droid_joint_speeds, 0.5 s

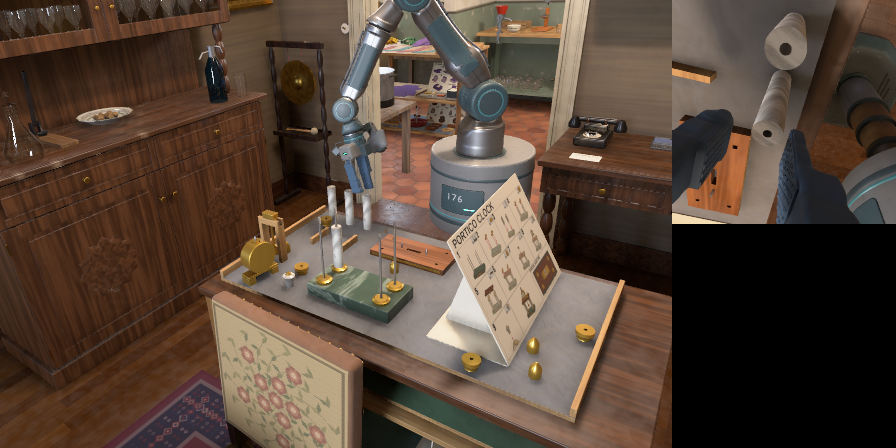R joints 46 31 123 21 39 -149, 348 -244 157, 2 30 -96, -100 7 0, 39. Torso joints 299. Base. Camera 1615 580 796, -71 -54 -45, -58 81 -6

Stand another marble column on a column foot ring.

[-0.03, 0.13, 0.03, 0.09, -0.15, -0.08, 0.56, 0.000, 0.000, 0.000, 0.000]
